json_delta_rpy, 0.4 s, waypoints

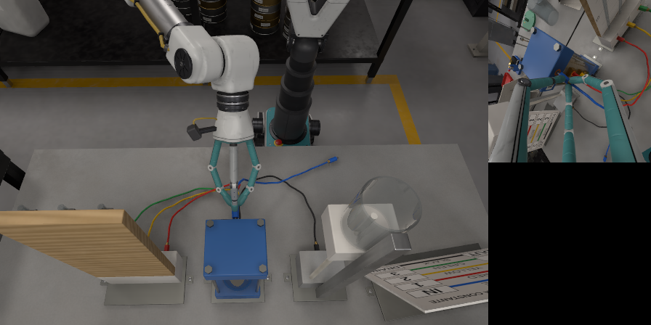R 720 -223 1113, 59 3 -81, -80 -5 -59, 9, tips 0 -17 200, 7 2 198, -9 3 198. Base. Camera 980 -195 1738, -50 -2 -87, -4 100 0

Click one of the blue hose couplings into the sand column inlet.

{"arm": {"position": {"x": 9.3, "y": 1.0, "z": 1.6}, "rotation": {"roll": 0.0, "pitch": -0.1, "yaw": 0.0}, "grip": 0.00, "thumb": {"thumb_x": 0.0, "thumb_y": 0.5, "thumb_z": -0.3}, "index": {"index_x": -13.4, "index_y": -2.3, "index_z": -4.8}, "middle": {"middle_x": 13.7, "middle_y": -0.9, "middle_z": -4.7}}, "base": {"forward": 0.1, "left": 0.0, "turn_left": 0.0}}
